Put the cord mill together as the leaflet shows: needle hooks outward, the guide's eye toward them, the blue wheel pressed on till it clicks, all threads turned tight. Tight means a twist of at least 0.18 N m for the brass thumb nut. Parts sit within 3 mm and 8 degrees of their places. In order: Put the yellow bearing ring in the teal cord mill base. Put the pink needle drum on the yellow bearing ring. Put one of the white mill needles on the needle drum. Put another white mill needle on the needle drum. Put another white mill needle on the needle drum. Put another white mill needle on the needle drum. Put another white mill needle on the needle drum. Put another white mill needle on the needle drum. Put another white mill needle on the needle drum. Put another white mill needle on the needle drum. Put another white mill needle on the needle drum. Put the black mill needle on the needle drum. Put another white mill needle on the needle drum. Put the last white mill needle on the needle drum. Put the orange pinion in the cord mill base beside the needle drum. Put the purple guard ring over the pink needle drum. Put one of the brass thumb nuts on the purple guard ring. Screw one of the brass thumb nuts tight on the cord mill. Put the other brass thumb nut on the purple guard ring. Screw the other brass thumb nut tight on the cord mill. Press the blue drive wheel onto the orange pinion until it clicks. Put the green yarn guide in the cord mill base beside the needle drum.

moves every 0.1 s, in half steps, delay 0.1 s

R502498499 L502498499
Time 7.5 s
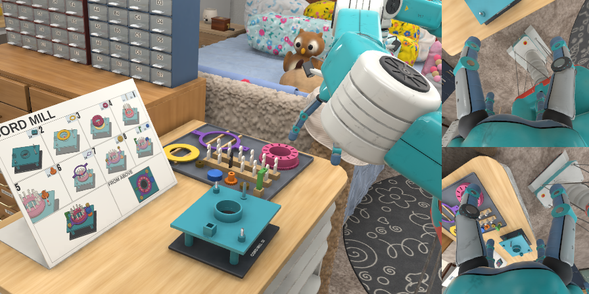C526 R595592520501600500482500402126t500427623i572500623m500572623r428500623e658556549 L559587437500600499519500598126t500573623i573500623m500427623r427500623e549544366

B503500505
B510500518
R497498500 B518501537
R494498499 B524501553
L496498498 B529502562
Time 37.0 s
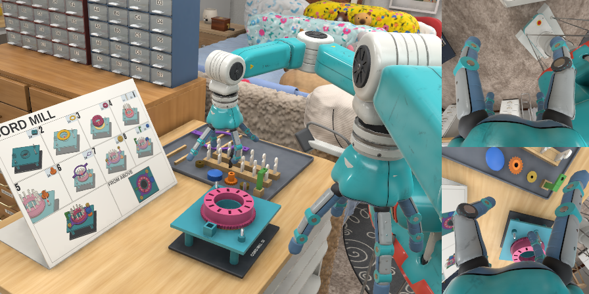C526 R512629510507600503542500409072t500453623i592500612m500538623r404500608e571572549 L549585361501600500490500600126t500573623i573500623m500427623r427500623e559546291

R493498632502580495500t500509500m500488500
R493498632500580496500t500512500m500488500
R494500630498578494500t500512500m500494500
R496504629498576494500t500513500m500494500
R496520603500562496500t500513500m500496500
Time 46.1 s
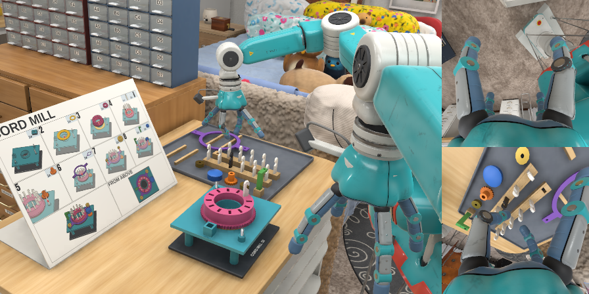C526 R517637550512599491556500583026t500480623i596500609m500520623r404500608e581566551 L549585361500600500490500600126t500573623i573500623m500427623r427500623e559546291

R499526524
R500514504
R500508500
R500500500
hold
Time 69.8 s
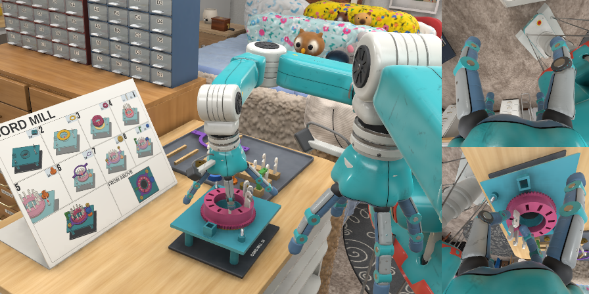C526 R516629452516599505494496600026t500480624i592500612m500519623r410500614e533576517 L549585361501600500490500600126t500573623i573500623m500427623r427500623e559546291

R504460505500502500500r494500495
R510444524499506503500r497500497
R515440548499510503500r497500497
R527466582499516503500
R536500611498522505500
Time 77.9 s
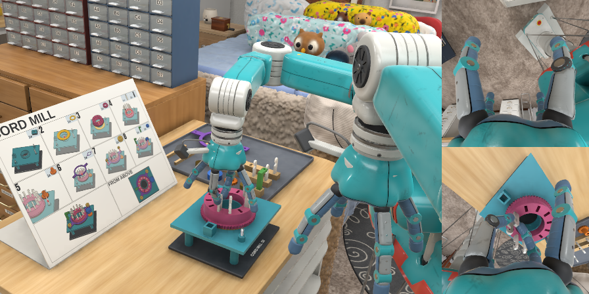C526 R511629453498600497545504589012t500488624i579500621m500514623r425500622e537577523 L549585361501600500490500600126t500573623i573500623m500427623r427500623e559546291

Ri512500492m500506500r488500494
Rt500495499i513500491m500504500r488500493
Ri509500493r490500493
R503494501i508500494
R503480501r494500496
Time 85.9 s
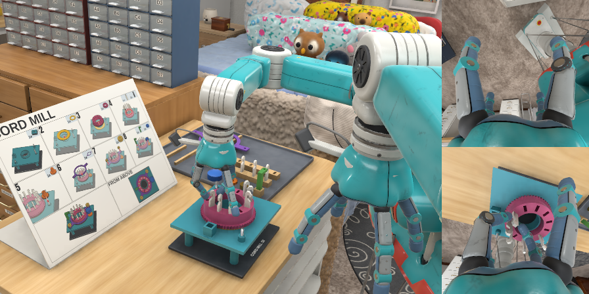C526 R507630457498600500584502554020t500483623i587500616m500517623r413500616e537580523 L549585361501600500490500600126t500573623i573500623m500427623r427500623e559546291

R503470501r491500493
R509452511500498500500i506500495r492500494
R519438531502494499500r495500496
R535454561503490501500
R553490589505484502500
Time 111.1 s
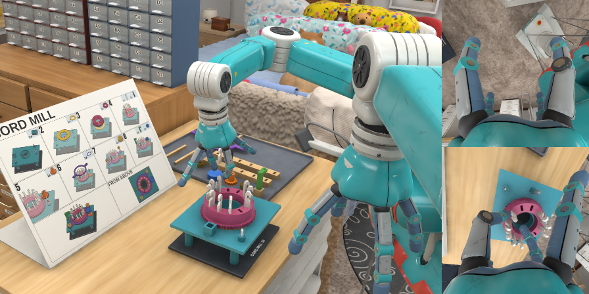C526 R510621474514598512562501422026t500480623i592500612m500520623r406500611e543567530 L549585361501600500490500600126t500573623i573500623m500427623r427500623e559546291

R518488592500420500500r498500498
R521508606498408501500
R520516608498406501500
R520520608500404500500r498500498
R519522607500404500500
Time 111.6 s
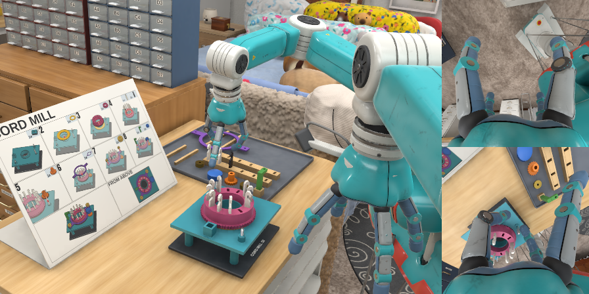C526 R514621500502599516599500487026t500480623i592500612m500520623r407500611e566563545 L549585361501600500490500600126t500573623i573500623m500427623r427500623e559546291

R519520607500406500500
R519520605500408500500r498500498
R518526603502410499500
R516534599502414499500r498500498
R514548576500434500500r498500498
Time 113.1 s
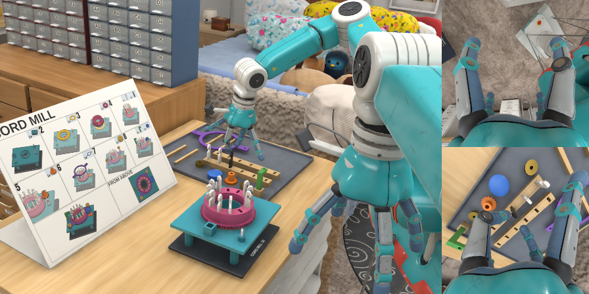C526 R519642537487599509553500584026t500480623i592500612m500520623r410500614e589557551 L549585361500600500490500600126t500573623i573500623m500427623r427500623e559546291

R498520501498502501500
R500524500
R500520500t500506500m500494500
R499512498t500505500m500494500
R500506500t500506500m500494500r499500499
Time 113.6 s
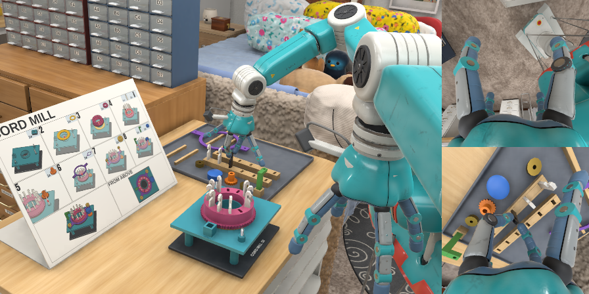C526 R519647537487599508554500584011t500489624i592500612m500513624r404500609e587559551 L549585361500600500490500600126t500573623i573500623m500427623r427500623e559546291

Rt500503499m500497499
R503494501t500505497i503500497m500492495
R502480499t500509494i501500499m500485491r502500502
R500462496501498502500t500511493i498500502m500482489r505500504
R498442486501494502500i496500503r507500506
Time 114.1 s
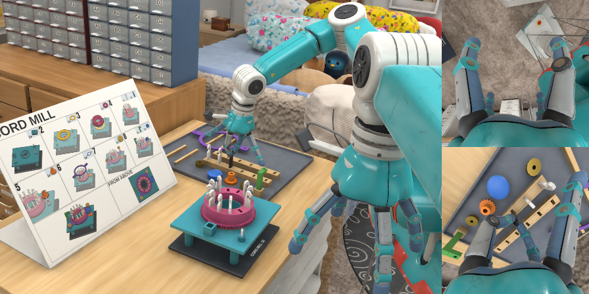C526 R519644537487599508554500584007t500490623i591500613m500511623r406500611e588557551 L549585361501600500490500600126t500573623i573500623m500427623r427500623e559546291

R494430470500488500500t500511494i496500503
R486432439500478500500i496500503r505500504
R480442409500466500500i496500503r505500503
R477454384500456500500
R478464371500450500500e434522492
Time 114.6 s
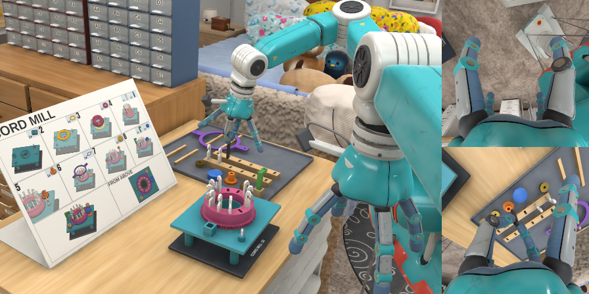C526 R515628518484599505531500595007t500491623i585500617m500511623r415500617e584558550 L549585361500600500490500600126t500573623i573500623m500427623r427500623e559546291

R485466366500448500500r504500502
R493464365498446501500r506500503
R505468364498446501500
R514466365500448500500r505500503
R523466365500448500500r505500502
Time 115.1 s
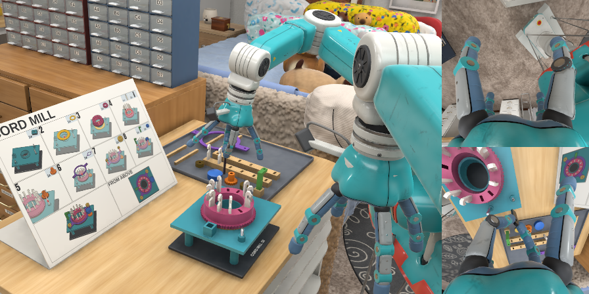C526 R514619481484599497481500598007t500491623i584500618m500511623r421500620e563563544 L549585361500600500490501600126t500573623i573500623m500427623r427500623e559546291

R529470370498450501500e413508445
R532488386498456501500e423504443
R527508407500462500500
R516524444499478498500
R507530480497492499500
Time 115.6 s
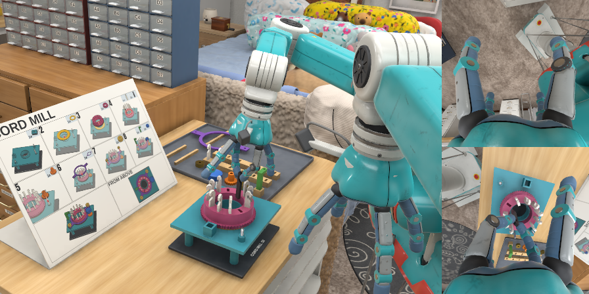C526 R521619453486599491447501585007t500491623i584500618m500511623r425500622e544567530 L549585361501600500490500600126t500573623i573500623m500427623r427500623e559546291

R504520499498498501500
hold
R500498500
hold
hold
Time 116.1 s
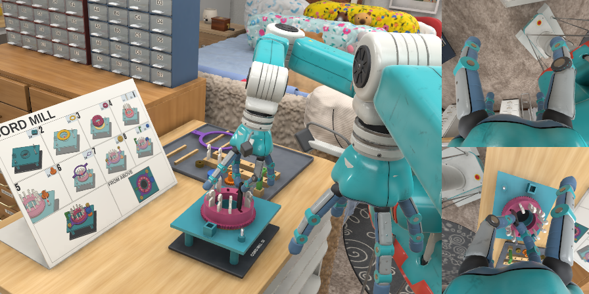C526 R521622453486599490446501584007t500491623i584500618m500511623r425500622e543568530 L549585361501600500490500600126t500573623i573500623m500427623r427500623e559546291

hold
hold
R503500501497500497500
R503504503496498495500
R503508503497498497500
R504510500
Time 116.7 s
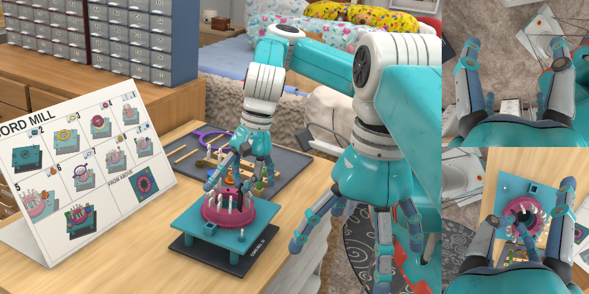C526 R522623454489599488445504584007t500491623i584500618m500511623r425500622e544569531 L549585361501600500490500600126t500573623i573500623m500427623r427500623e559546291

R504516500
R502522499
R500522500
R500518500
R503510501
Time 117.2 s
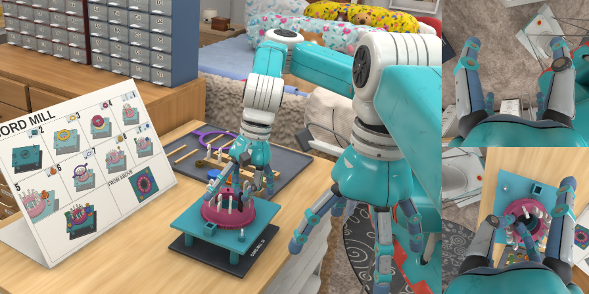C526 R522629453489599487445504584007t500491623i584500618m500511623r425500622e544572531 L549585361501600500490500600126t500573623i573500623m500427623r427500623e559546291

R503502501
hold
hold
Rt500506497m500491495
Rt500499500m500499500
Rt500498500m500501500
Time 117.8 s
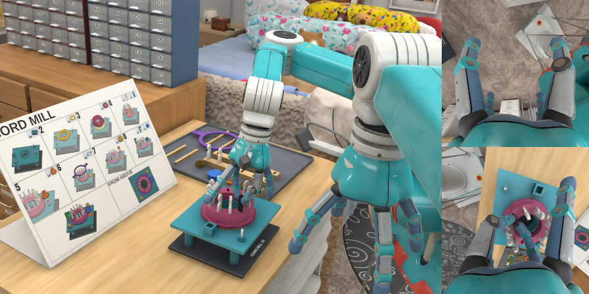C526 R522629454489599487445505584007t500490623i584500618m500511623r425500622e544572531 L549585361501600500490500600126t500573623i573500623m500427623r427500623e559546291

Rt500497500m500502500
Rt500497499m500504499
Rt500492500i503500498m500508499r494500497
Ri508500494m500507500r489500494
Rm500505500r485500491
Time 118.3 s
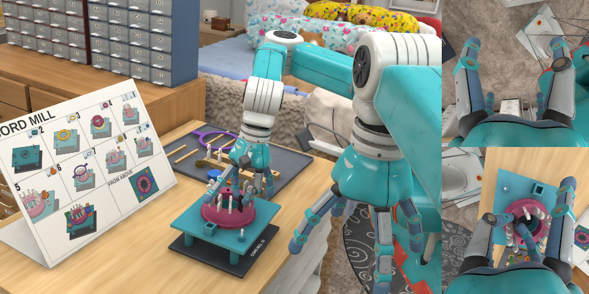C526 R522629454489599487445504584019t500484623i585500617m500516623r423500621e544572531 L549585361501600500490500600126t500573623i573500623m500427623r427500623e559546291

Ri505500496r487500492
Ri503500497
R500488500i503500497r494500496
R501472502500502500500i504500497r495500496
R499460524499510498500r495500496
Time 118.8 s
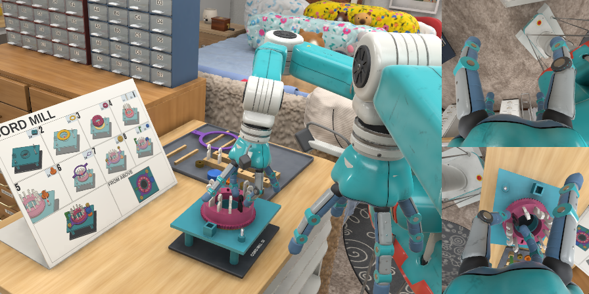C526 R522628454489599487445504584026t500480623i589500615m500520623r408500612e544571531 L549585361501600500490500600126t500573623i573500623m500427623r427500623e559546291

R495460558501522497500
R492474592503532497500i503500497
R490496614504542494500i503500497
R488512626504546494500i503500497
R488518630504548494500i502500498
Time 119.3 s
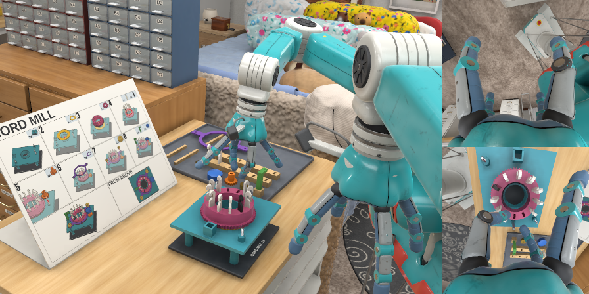C526 R519622475490599493471504596026t500480623i592500613m500520623r404500608e563565544 L549585361501600500490500600126t500573623i573500623m500427623r427500623e559546291

R488518630504548494500i502500498
R485518629504548494500
R486518631501548493500
R488516630501548493500
R488516630501548493500
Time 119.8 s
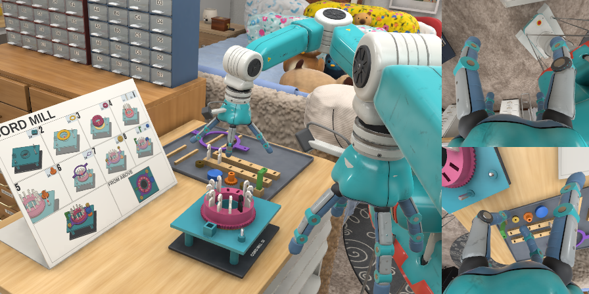C526 R515628511495600499516502599026t500480623i590500614m500520623r404500608e579560550 L549585361501600500490500600126t500573623i573500623m500427623r427500623e559546291

R487516628500548494500
R487526617500542496500
R491542594500534496500
R494546561501522497500
R498538527502510499500
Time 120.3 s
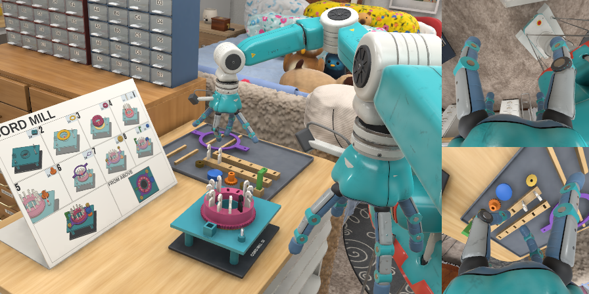C526 R511637541500600499552500585026t500480623i590500614m500520623r404500608e580563550 L549585361500600500490500600126t500573623i573500623m500427623r427500623e559546291

R500524506e493502499
R502510499
hold
hold
R500498500
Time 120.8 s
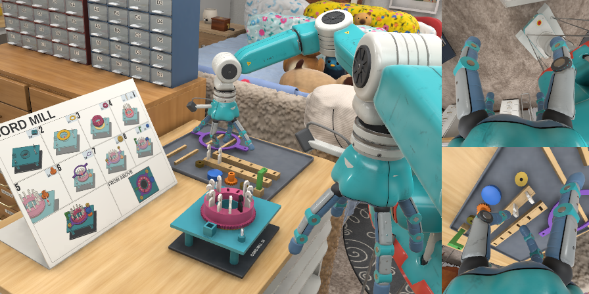C526 R511642543500600500554500584026t500480623i590500614m500520623r404500608e579563550 L549585361501600500490500600126t500573623i573500623m500427623r427500623e559546291

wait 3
R500508500t500505500i506500494m500495500
R500520500
R500524500t500505500
R498518501498500501500t500505500m500495500
R500510500t500505500m500495500
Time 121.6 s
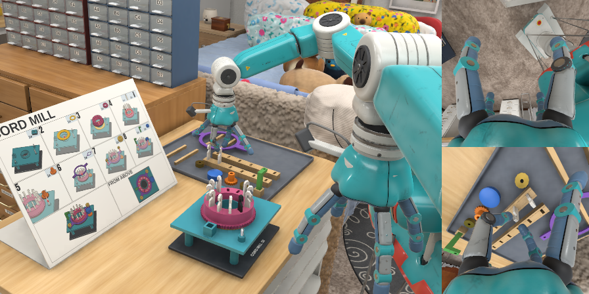C526 R510646542500600500554500584017t500485623i592500612m500515623r404500608e577565550 L549585361501600500490500600126t500573623i573500623m500427623r427500623e559546291

R503504501t500505500m500495500
Rt500505500m500495500
R500496500t500501499m500498499
R500480500t500505497i503500497m500492496r502500502
R500462496500504500500t500509494i501500500m500486491r505500504
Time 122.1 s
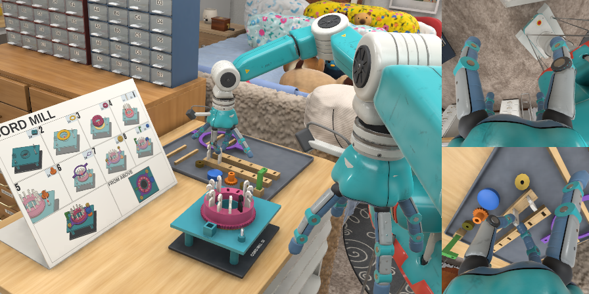C526 R510647543500600499554500584009t500490624i592500612m500512624r403500608e577565550 L549585361501600500490500600126t500573623i573500623m500427623r427500623e559546291

R503442486500514500500t500511493i497500502m500483490
R503430471500530500500i496500503m500484490r505500504
R505434442500558500500t500511494i495500504m500484491r505500504
R506446418500584500500i494500504r505500504
R506460409498596501500r506500504
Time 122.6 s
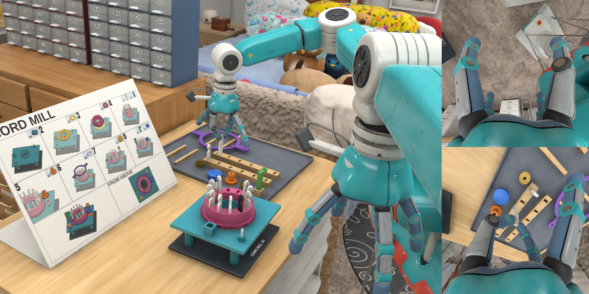C526 R511632533500600500578500562007t500490623i589500615m500511623r410500614e580560550 L549585361501600500490500600126t500573623i573500623m500427623r427500623e559546291

R507472406498598501500r506500504
R507476406500598500500i496500502r506500504
R506476407500598500500i495500503r506500503
R506478409498598501500e460502486
R506478407498598501500i495500502r504500502
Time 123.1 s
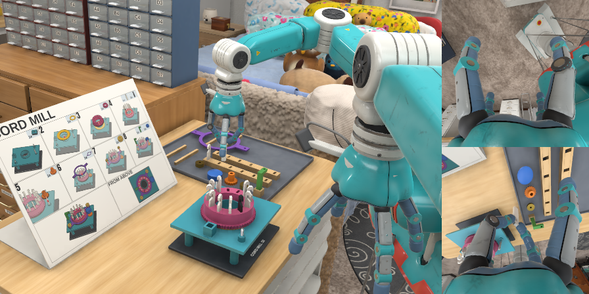C526 R513624508500600501597501476007t500490623i581500619m500511623r419500619e572561548 L549585361501600500490500600126t500573623i573500623m500427623r427500623e559546291

R506476407497598499500i497500501r505500502
R507476406499600498500
R507478405499600498500i498500501
R507482405500600500500
R506492420498586501500
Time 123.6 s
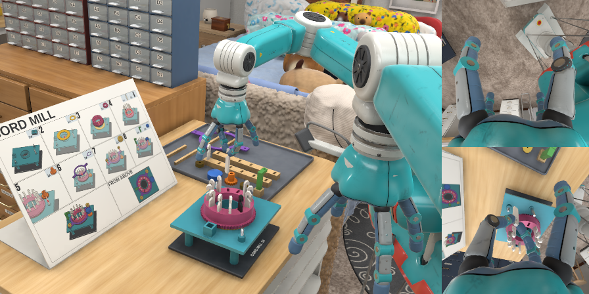C526 R515619483501600501540501408007t500490623i577500621m500511623r424500621e556564539 L549585361500600500490500600126t500573623i573500623m500427623r427500623e559546291

R505510453498552501500
R503520481499522498500e485504491
R500512496499508498500
R500502500
hold
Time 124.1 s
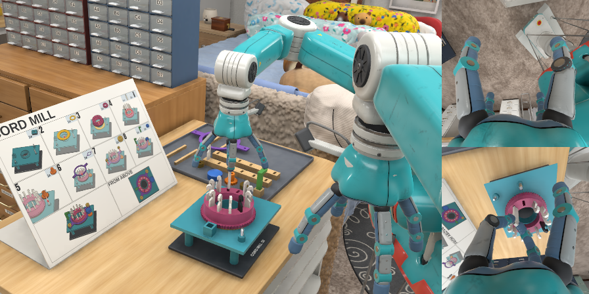C526 R515622473502600501506501400007t500490623i576500622m500511623r424500621e551564536 L549585361500600500490500600126t500573623i573500623m500427623r427500623e559546291

hold
hold
hold
hold
R499504498
R499512498
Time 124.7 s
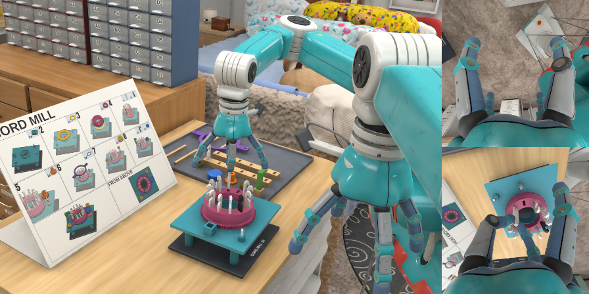C526 R515622474502600501506500400007t500490623i576500622m500511623r424500621e551565536 L549585361501600500490500600126t500573623i573500623m500427623r427500623e559546291

R499518498502500499500
R502520499
R503522501
R503522501
R502514499
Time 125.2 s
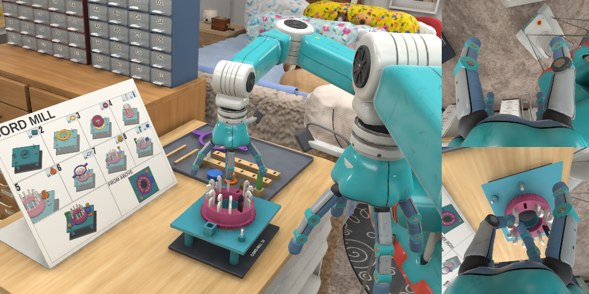C526 R515628473502600501506501400007t500490623i576500622m500511623r424500621e550568536 L549585361501600500490500600126t500573623i573500623m500427623r427500623e559546291

hold
hold
hold
Rt500506497m500492496
Rt500499500m500499500
Rt500498500m500501500
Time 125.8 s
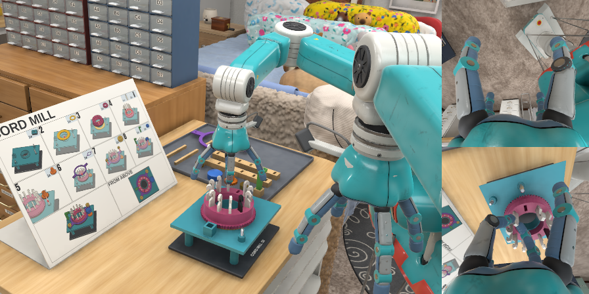C526 R515629473502600501506501400008t500490623i576500622m500511623r424500621e550568536 L549585361500600500490500600126t500573623i573500623m500427623r427500623e559546291

Rt500497500m500503500
Rt500497500m500504500
Rt500493500i506500497m500508500r494500497
Ri512500494r489500494
Rt500495500i516500490m500505500r485500491
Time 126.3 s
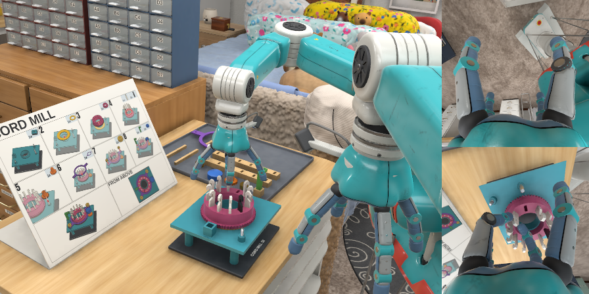C526 R515629473502600501506501400021t500483623i580500620m500517623r420500619e550568536 L549585361501600500490500600126t500573623i573500623m500427623r427500623e559546291

Ri514500491r487500491
Ri508500493r489500493
R501488502i507500494r493500495
R501472504500502500500
R498462522500506500500i506500495r498500498
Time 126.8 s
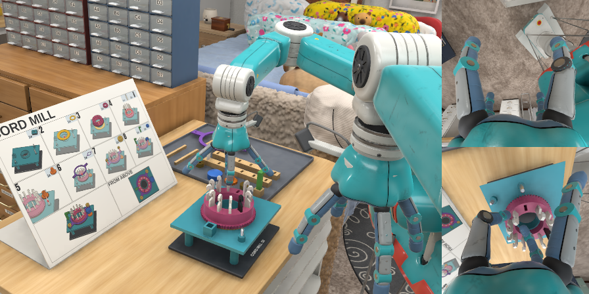C526 R515627474502600501506501400026t500481623i593500612m500520623r405500609e550567536 L549585361501600500490500600126t500573623i573500623m500427623r427500623e559546291

R493464557498514501500i503500497r499500499
R487478590499522503500i503500497
R485504612501526502500i501500499
R483522623500530500500
R482528626500530500500
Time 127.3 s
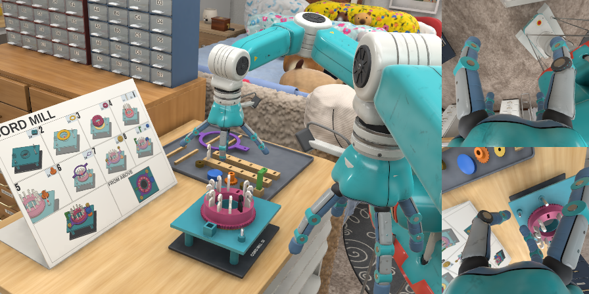C526 R511625498502600500485500401026t500481623i596500608m500520623r404500608e565563545 L549585361501600500490500600126t500573623i573500623m500427623r427500623e559546291

R482526626501530502500
R482526626501530504500
R482526626501530502500
R484526625501530502500
R484526616501528502500
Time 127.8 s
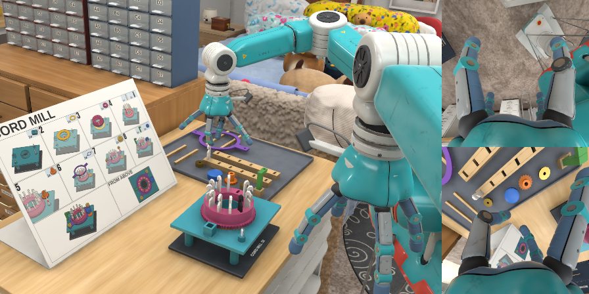C526 R505633532501600500458500409026t500481623i596500609m500520623r404500608e574563549 L549585361500600500490500600126t500573623i573500623m500427623r427500623e559546291

R487528600501524502500
R489530569501518502500e488510498
R495530535
R499520509
R503510501
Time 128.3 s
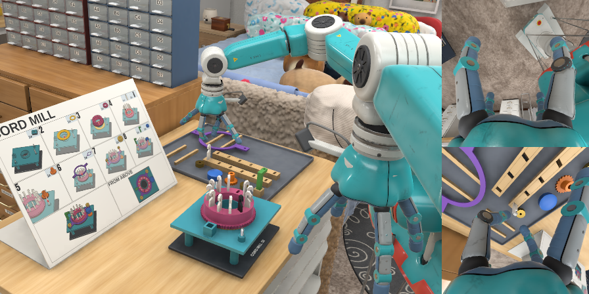C526 R502641548500600500446500416026t500481623i596500609m500520623r404500608e572566549 L549585361500600500490500600126t500573623i573500623m500427623r427500623e559546291

hold
hold
hold
hold
R500508500t500505500m500495500
R500520500
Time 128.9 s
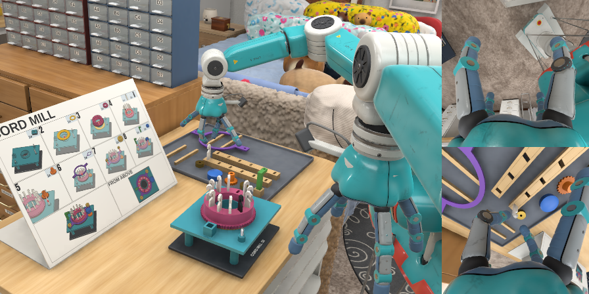C526 R502642548500600500446500416025t500481623i596500609m500519623r404500608e572567549 L549585361500600500490500600126t500573623i573500623m500427623r427500623e559546291

R501526502t500505500
R503520501502502499500t500505500m500495500
R502512499t500505500m500495500
R502506499500500500500t500505500m500495500
Rt500505500m500495500
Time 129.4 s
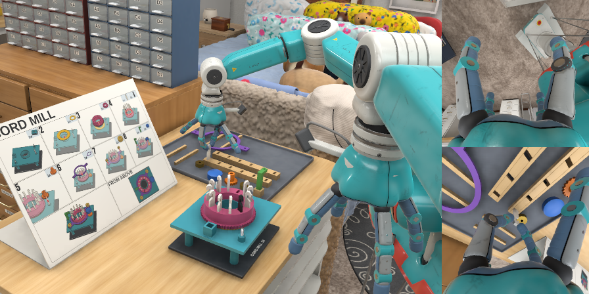C526 R502648548500600501446500416010t500489623i596500609m500513624r404500608e571569548 L549585361501600500490500600126t500573623i573500623m500427623r427500623e559546291

R502496499t500502499m500496498
R502480499t500506496i497500502m500490494r503500502
R501462497500496500500t500510493i495500504m500484490r505500504
R504444488500484500500t500511493i495500504m500484490r505500504
R507434474500470500500i495500504m500485491r505500504
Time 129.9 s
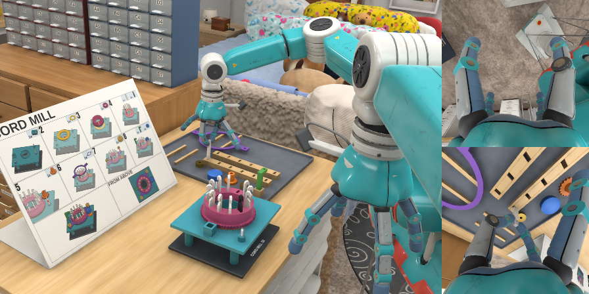C526 R502641547500600500450500413007t500490623i592500612m500510622r408500611e572566549 L549585361501600500490500600126t500573623i573500623m500427623r427500623e559546291

R512436450500442500500t500511494i495500504r505500504
R517446430500416500500i495500504r505500504
R520462421500402500500i494500504r506500504
R520474416500398500500
R519480415502398499500i494500504r506500503
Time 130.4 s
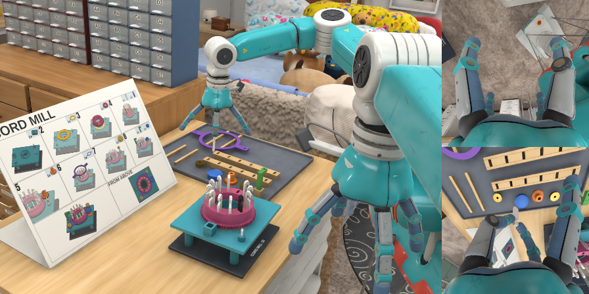C526 R507628528499600500524500403007t500490623i585500617m500510622r415500617e576561549 L549585361501600500490500600126t500573623i573500623m500427623r427500623e559546291

R520480416502398499500i494500503m500485492r506500503
R520480416499398498500i494500503r506500503
R520480416499398498500e482494492
R520482416500398500500i496500502r504500502
R519480415500398500500
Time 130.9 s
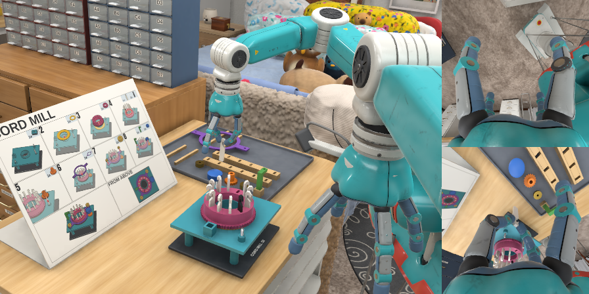C526 R513624506499600500594501465007t500490623i578500621m500510623r422500620e572561547 L549585361501600500490500600126t500573623i573500623m500427623r427500623e559546291

R520480416499398498500i497500501r503500502
R520480416499398498500
R519480415498398501500
R520482416498400501500
R520486421500402500500
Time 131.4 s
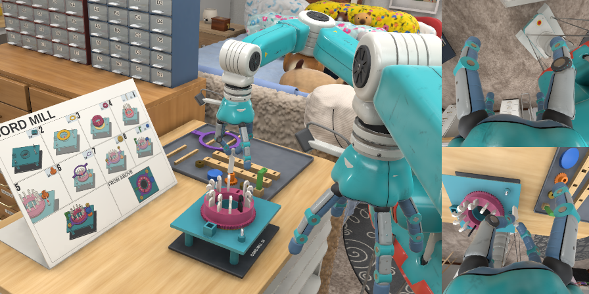C526 R518619483500600499582501557007t500490623i575500622m500510623r424500622e561563543 L549585361500600500490500600126t500573623i573500623m500427623r427500623e559546291

R518492428500412500500
R513508452500442500500e466508479
R506520478500474500500
R502516495500492500500
hold
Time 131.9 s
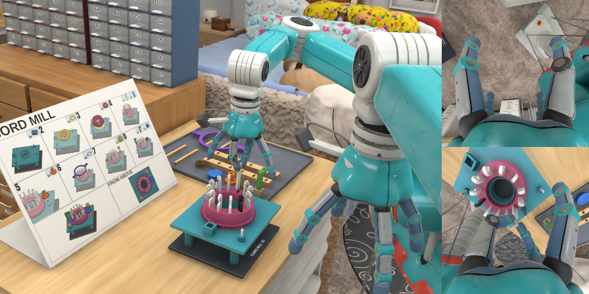C526 R521621472501600499548500588007t500490623i575500622m500510623r424500622e553566538 L549585361500600500490500600126t500573623i573500623m500427623r427500623e559545291

R502498499
hold
hold
hold
hold
R500500500504498499500
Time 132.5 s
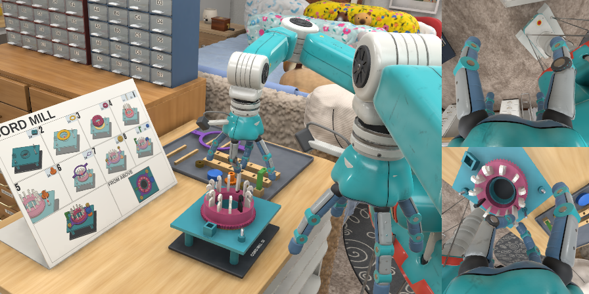C526 R521622472501600499548501588007t500490623i575500622m500510623r424500622e553566538 L549585361501600500490500600126t500573623i573500623m500427623r427500623e559545291

R500502500507498497500
R502506499507498495500
R502510499505500496500
R503516501504500499500
R503522501
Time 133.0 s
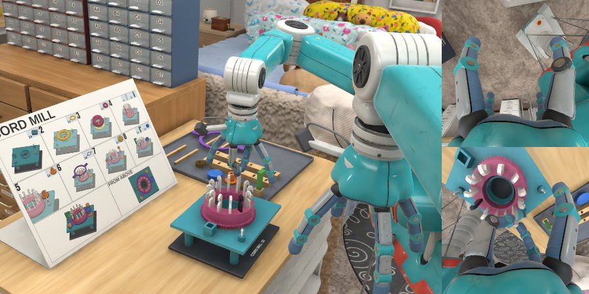C526 R521624472503600504547495588007t500490623i575500622m500510623r424500622e550568536 L549585361500600500490500600126t500573623i573500623m500427623r427500623e559545291

R502524499
R502522499
hold
R503502501
hold
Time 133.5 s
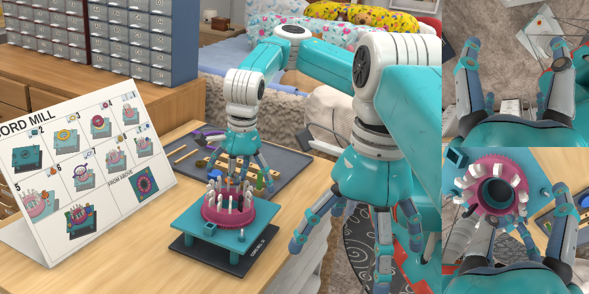C526 R521629472503600504547495588007t500490623i575500622m500510623r424500622e549570536 L549585361501600500490500600126t500573623i573500623m500427623r427500623e559545291

hold
Rt500509495m500489494
Rt500503498m500496498
Rt500499500m500501500
Rt500498500m500502500
Rt500497500m500503500
